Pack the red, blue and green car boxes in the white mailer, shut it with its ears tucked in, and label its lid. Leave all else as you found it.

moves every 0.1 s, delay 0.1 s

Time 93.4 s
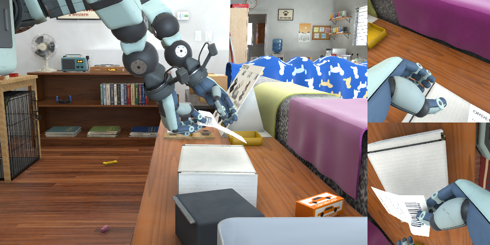C511 R510538452584527547469595501000t513534604i518542605m504544604r489539603e455453385 L530537475536571439443465426029t513482604i518440605m504440605r489439602e455452520

R499499503 L499499499
hold
hold
hold
hold
R499500499
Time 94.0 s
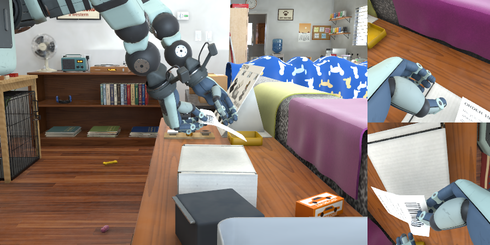C511 R511538455584527546469595501000t513534604i518542605m504544604r489539603e456454388 L530537475536571439443466426029t513482604i518440605m504440605r489439602e455453520

R499500498
hold
hold
hold
R500507500 L500501493500501500500
R501515499 L500503486
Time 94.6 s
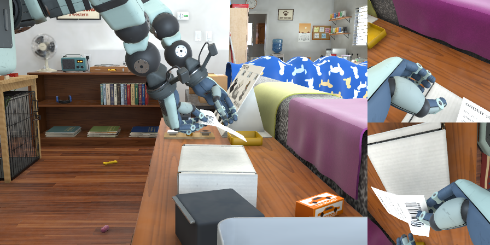C511 R511539455584527546469595501000t513534604i518542605m504544604r489539603e456454388 L530537475536571439443466426029t513482604i518440605m504440605r489439602e455453520

R500518498500501500500 L500505481500501500500
R497518498501501501500 L501506478
R493516499501500503500 L501505477499501500500
R492513500500500505500 L501505478
R492511500500500506500 L500504482500501499500
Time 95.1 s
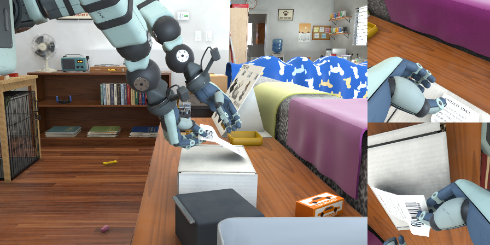C511 R510548454584529546467594502000t513534604i518542605m504544604r489539603e457460389 L530540465534571438441465427029t513482604i518440605m504440605r489439602e457456512

R494508500500500505500 L500503485
R496504500500500503500 L499503485500501500500
L498503483
L497504479
L497507477
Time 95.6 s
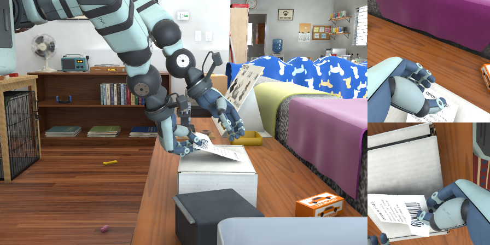C511 R508552454582535546460592502000t513534604i518542605m504544604r489539603e458462389 L530543455534571438440465428029t513482604i518440605m504440605r489439602e458459504

L498512484
L499515494
L499514499
L498511501
L498509500
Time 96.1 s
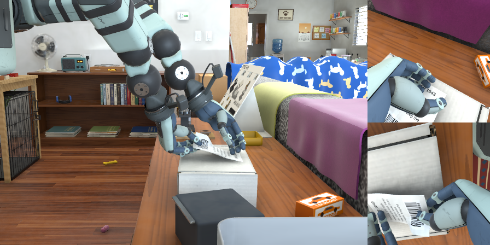C511 R508552454582535546460592502000t513534604i518542605m504544604r489539603e458462389 L530549448534571438440465428029t513482604i518440605m504440605r489439602e459466498

L498509500r500498501
L498509499r499496501
Lr498494502
Lr498492502
Lr498491503
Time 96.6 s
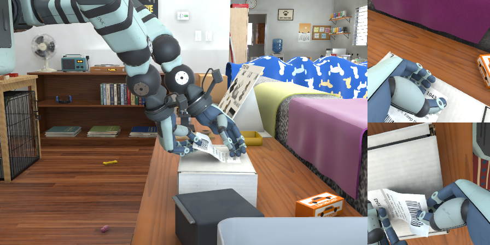C511 R508552454582535546460592502000t513534604i518542605m504544604r489539603e458462389 L530551449535571438440466427029t513482604i518440605m504440605r491445600e459468497

Rt501509497i499493497m500499500 Lr498490503
Rt500503499i500497499 Lr497489503
Rt500499500i500501500m500501500 Lr497488503
Rr500501500 Lr496487503
Rt500499500i500501500m500501500r500502500 Lr496486503
